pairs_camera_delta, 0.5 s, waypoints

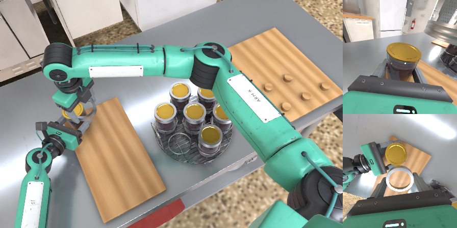R -265 -16 859, 2 52 85, 45 -77 46, 73. L -313 7 969, 36 -65 66, 93 31 -21, 65. Base. Camera 882, -2 -52 -86

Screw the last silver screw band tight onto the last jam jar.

R: position x=-29 y=-7 z=+17 rotation rx=+1.6 ry=-2.8 rz=+1.6 grip=-13 | L: position x=+0 y=+0 z=-1 rotation rx=-0.1 ry=+0.0 rz=+0.0 grip=-15 | base forward=+0 left=+0 turn_left=+0.0
